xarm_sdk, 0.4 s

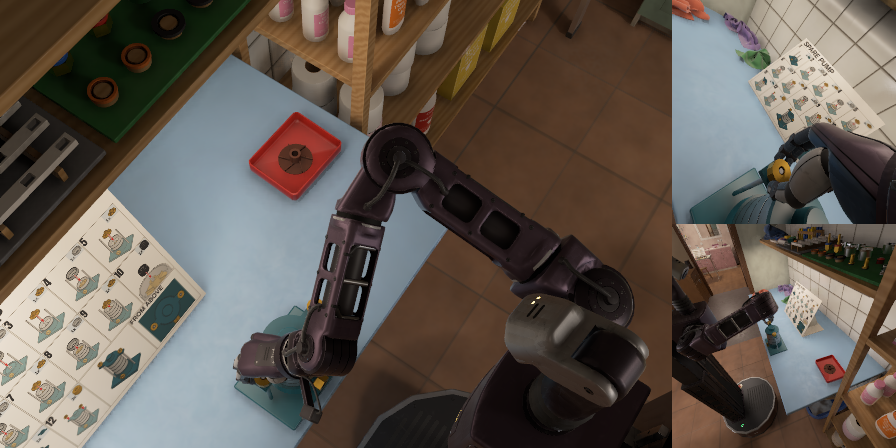R 392 132 169, 0 0 -100, 90 43 0, 21, tips 12 22 104, 21 56 105, 6 56 106, -8 35 48, -18 35 44. Base. Camera 160 277 1305, 24 -33 -91, -81 -59 1
arm.set_servo_cartesian([391.8, 132.3, 168.8, -179.9, -0.1, 115.7])
arm.set_gripper_position(218)
arm.move_thumb(11.8, 22.3, 104.0)
arm.move_index(20.6, 55.6, 104.8)
arm.move_middle(5.9, 55.7, 105.5)
arm.move_ring(-8.3, 34.6, 47.8)
arm.move_little(-18.3, 34.5, 43.7)
base.move(0.0, 0.0, 0.0)

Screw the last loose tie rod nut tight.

arm.set_servo_cartesian([391.5, 133.7, 169.3, -180.1, 0.1, 88.5])
arm.set_gripper_position(64)
arm.move_thumb(15.4, 35.1, 101.0)
arm.move_index(19.3, 48.8, 103.0)
arm.move_middle(5.5, 48.0, 102.8)
arm.move_ring(-8.4, 34.7, 47.5)
arm.move_little(-18.3, 35.5, 42.7)
